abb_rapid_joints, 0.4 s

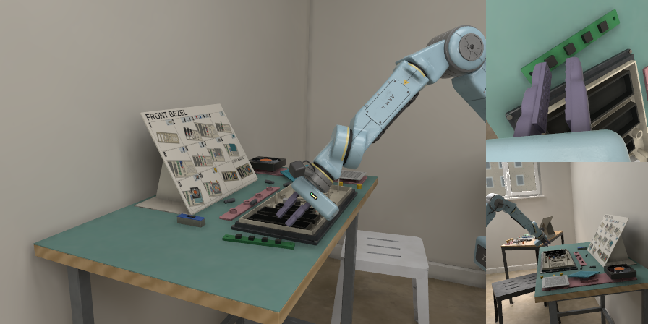R joints 3 38 16 97 106 -7 18, 721 98 71, 68 14 -72, 67 -51 54, 15. Torso joints 418. Base. Camera 806 896 352, 0 -98 -21, -100 0 0
MoveAbsJ [3.3,38.3,16.3,97.0,106.2,-7.2,18.2], vmax, fine, tool0;
g_MoveTo 15.3;
Set_torso [417.8];
Set_base [0.0,0.0,0.0];

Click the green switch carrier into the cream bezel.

MoveAbsJ [-10.1,38.3,-4.8,96.2,98.2,8.8,7.0], vmax, fine, tool0;
g_MoveTo 20.3;
